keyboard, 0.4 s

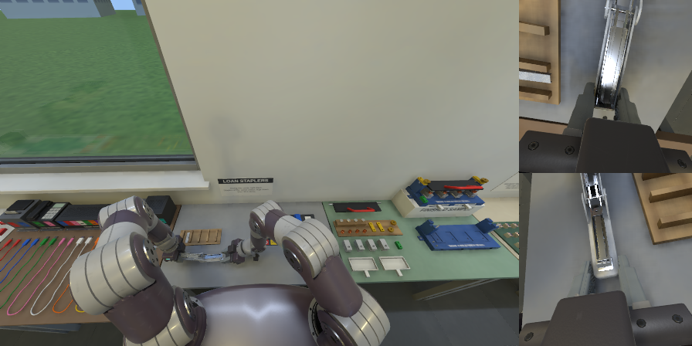R -169 875 309, -73 68 -1, -3 -1 100, 33. L -368 849 302, 1 100 1, 4 1 -100, 29. Base. Camera 894, 0 70 71, 100 0 0

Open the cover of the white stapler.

R> x33 L> d1 f20 x2
